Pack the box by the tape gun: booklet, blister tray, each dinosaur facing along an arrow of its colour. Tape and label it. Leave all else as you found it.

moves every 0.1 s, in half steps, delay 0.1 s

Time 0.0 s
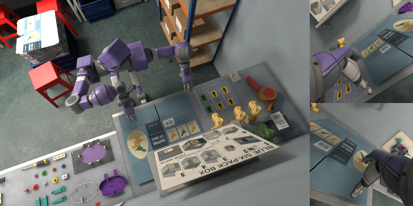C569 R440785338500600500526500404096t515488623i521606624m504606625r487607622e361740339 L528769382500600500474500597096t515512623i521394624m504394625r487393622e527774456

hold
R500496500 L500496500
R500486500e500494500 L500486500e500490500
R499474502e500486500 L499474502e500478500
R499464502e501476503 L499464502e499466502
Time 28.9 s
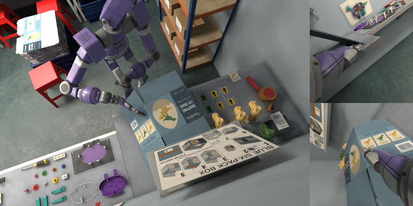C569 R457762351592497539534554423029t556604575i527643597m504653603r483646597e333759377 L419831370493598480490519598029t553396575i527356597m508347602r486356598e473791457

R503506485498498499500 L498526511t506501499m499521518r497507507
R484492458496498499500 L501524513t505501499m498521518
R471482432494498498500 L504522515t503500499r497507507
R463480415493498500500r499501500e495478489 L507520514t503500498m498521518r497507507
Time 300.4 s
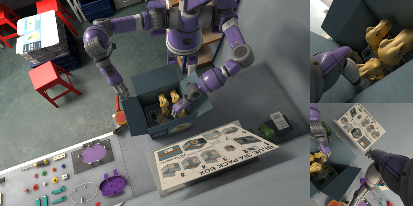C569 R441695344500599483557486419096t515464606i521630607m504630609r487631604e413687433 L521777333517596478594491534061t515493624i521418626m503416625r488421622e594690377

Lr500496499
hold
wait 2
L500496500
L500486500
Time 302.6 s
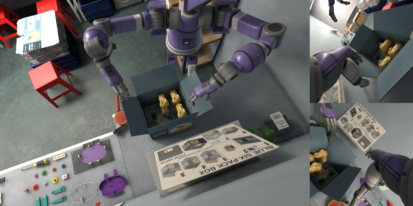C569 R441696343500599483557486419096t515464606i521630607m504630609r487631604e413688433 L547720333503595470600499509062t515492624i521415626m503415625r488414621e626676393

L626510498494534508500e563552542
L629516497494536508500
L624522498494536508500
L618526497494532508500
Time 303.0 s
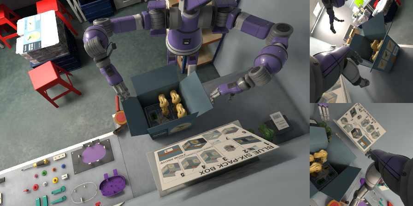C569 R441695344500599483557486419096t515464606i521630607m504630609r487631604e413687433 L573721333487593466598507482062t515492624i521415626m503415625r488414621e641687403

L603526497496528507500e512522511
L583524498497524505500e503512502
L559518498498516503500
L532510499497508501500
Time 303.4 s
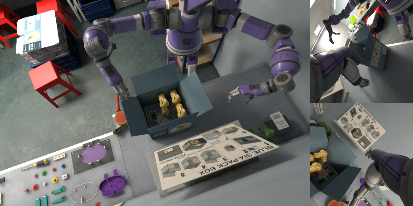C569 R441696344500599483557486419096t515464606i521630607m504630609r487631604e413688432 L595726333474590466591512460062t515492624i521415626m503415625r488414621e645693406

hold
L501502498501500498500
hold
hold
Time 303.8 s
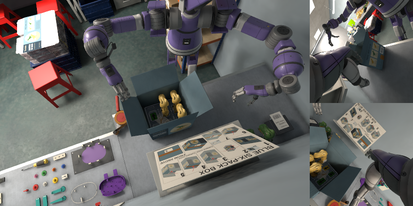C569 R441695344500599483557486419096t515464606i521630607m504630609r487631604e413688433 L599727332472590466589512457062t515492624i521415626m503415625r488414621e644694406

hold
hold
B500501498
B498506491
B494514479
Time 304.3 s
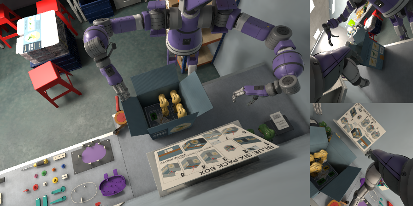C569 R441695344500599483556486419096t515464606i521630607m504630609r487631604e413688433 L599727332472590467589512457062t515492624i521415626m503415625r488414621e644694405

B491522466
B490528458
B489530456
B490527460
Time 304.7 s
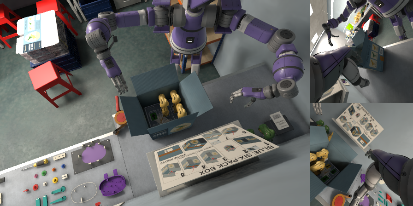C569 R439695356498599483549486414096t515464606i521630607m504630609r487631604e420688447 L595727330469590469585512449062t515492624i521415626m503415625r488414621e647694398

B492522466
B495513479
B498505492
hold
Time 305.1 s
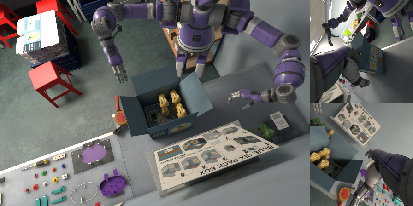C569 R440695370496599483540486409096t515464606i521630607m504630609r487631604e429688462 L593727328466590473579512440062t515492624i521415626m503415625r488414621e651694391

hold
hold
hold
hold
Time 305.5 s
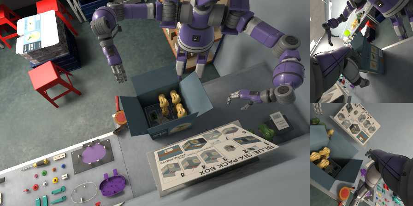C569 R439696369497599483540486409096t515464606i521630607m504630609r487631604e429688462 L592727328466590473579512440062t515492624i521415626m503415625r488414621e650694391

hold
hold
R498504499 L500504500
R501516496503500499500e498522489 L498518499503500499500e500536493
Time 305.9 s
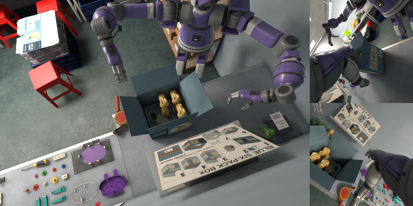C569 R439695369497599483540486409096t515464606i521630607m504630609r487631604e429688462 L592727328466590473579512440062t515492624i521415626m503415625r488414621e651694391

R499536494e493550478 L499536497e501576484
R500552493503500499500e491570477 L501552496503500499500e505596482
R499552497e491574482 L499552497e506598484
R499550502500500500500e493572486 L499550502500500500500e503594488
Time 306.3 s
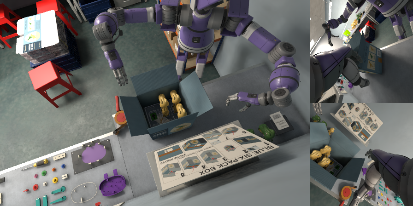C569 R439703368497599485540488409096t515464606i521630607m504630609r487631604e428697459 L592735327467591475580513441062t515492624i521415626m503415625r488414621e651707388

R499538504e494562487 L501538503e502578489
R501530503e496554488 L502530501e501566491
R501534503e496554488 L500534500e499566490
R501536503e496556488 L498534499e497568491
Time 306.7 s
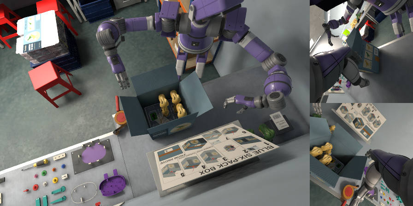C569 R439713368497599485540488409096t515464606i521630607m504630609r487631604e426711456 L592745328467591475580513441062t515492624i521415626m503415625r488414621e652726386

R501536503e496558488 L499536502497500501500e495570489
R501534503497500501500e497556486 L499532502e492570490
R501530503e498554484 L501530503e489566488
R501522503e500550478 L502522501e486560486
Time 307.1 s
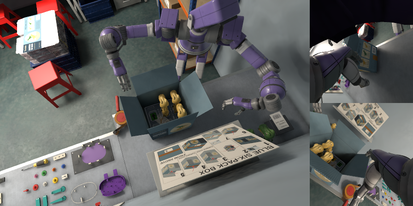C569 R439721369497599484540487409096t515464606i521630607m504630609r487631604e426724454 L592753328466590473580512441062t515492624i521415626m503415625r488414621e650741384

Re502542472 Le484550484
L500500500497500501500
R500498500
L500500500
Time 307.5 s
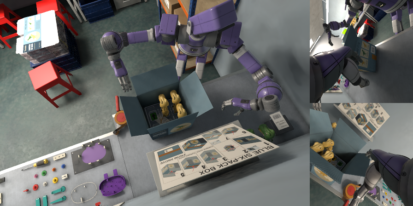C569 R439724369497599484540486409096t515464606i521630607m504630609r487631604e426732449 L592756328466590472580512441062t515492624i521415626m503415625r488414621e648751381

R500504500500500500500
Lt500501500m501499500r500499500
L507506497506496499500t500506500i500494500m501493500r500494500
L519512493510488499500t500508500i500492500m500492500r500492500
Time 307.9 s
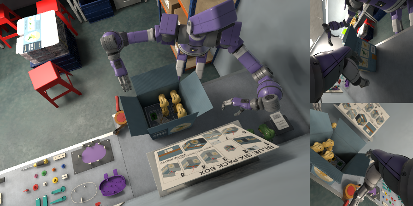C569 R439724370497599484540486409096t515464606i521630607m504630609r487631604e426732449 L592755328466590472580511441062t515492624i521415626m504415625r488414621e648751381

L541516486513476502500
L563520477517464504500
L585518466514454504500m500499500
L599512460507448507500
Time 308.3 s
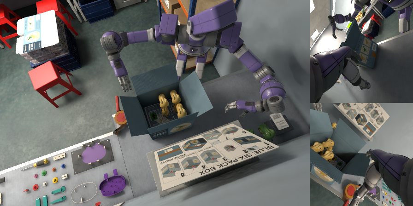C569 R439724370497599484540486409096t515464606i521630607m504630609r487631604e426732449 L601759325470592476588518457077t515499624i521407626m504407625r488406621e652751385

L607510456504444505500
L609508452503444502500
L611508449507448500500
L611508449513452499500
